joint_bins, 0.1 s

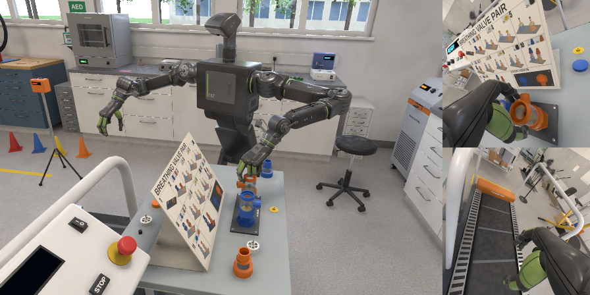R joints 21 68 -14 120 -128 78 -137, 454 -363 181, 1 3 -100, 99 -15 1, 64, tips 15 7 124, 24 86 126, 6 86 125, -10 41 66, -22 39 59. L joints 66 85 -79 120 78 -44 6, 408 316 130, -2 1 -100, -85 52 2, 56, tips 15 -11 124, 24 -82 125, 6 -82 125, -10 -40 66, -21 -39 60. Torso joints 460. Base. Camera 1289 674 692, -79 -44 -43, -50 87 3

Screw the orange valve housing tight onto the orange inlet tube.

128 128 128 128 128 128 128 169 128 128 128 128 128 128 128 128 128 128 128 128 128 128 128 126 126 129 137 99 114 176 149 128 128 128 128 128 128 128 128 128 128 128 128 128 128 128 128 128 128 128
